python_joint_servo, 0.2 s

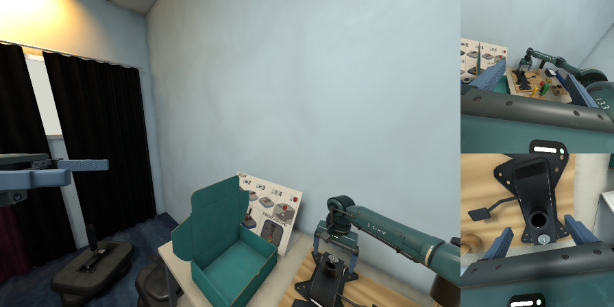R joints 70 52 -71 68 -103 89 -118, 539 -411 123, -1 -1 -100, 74 67 -2, 96. L joints 43 54 7 116 -53 71 -11, 376 207 531, 25 -97 -7, -96 -25 15, 110. Torso joints 433. Base. Head -5 13. Camera 122 -8 613, 97 -8 -23, -9 -100 0
right.servo_j([1.225, 0.907, -1.240, 1.180, -1.793, 1.554, -2.066])
right.gripper.move(0.096)
left.servo_j([0.747, 0.934, 0.126, 2.028, -0.932, 1.246, -0.200])
left.gripper.move(0.110)
torso.move(0.433)
base.move(0.000, 0.000, 0.000)
head.move(-0.085, 0.229)

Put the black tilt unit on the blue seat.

right.servo_j([1.210, 0.893, -1.244, 1.158, -1.797, 1.531, -2.073])
